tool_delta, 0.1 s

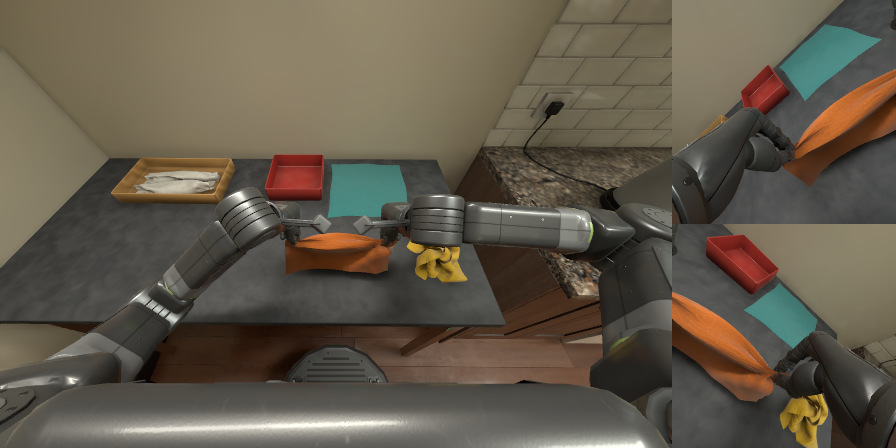R 122 451 299, 0 100 -1, -7 1 100, 0, tips 15 38 125, 22 51 126, 8 53 127, -13 47 122, -27 49 110. L -102 451 301, 0 100 -2, -8 -2 -100, 0, tips 16 -39 125, 22 -49 125, 8 -50 126, -13 -47 122, -28 -49 109. Base. Head 0 53. Camera 593, 0 80 60, 100 0 0

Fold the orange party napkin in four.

R499508511503500500501t505537480i496477489m498487493r500500500l500500500 L500492511498500500500t503462480i496520490m497512494r500500500l500500500
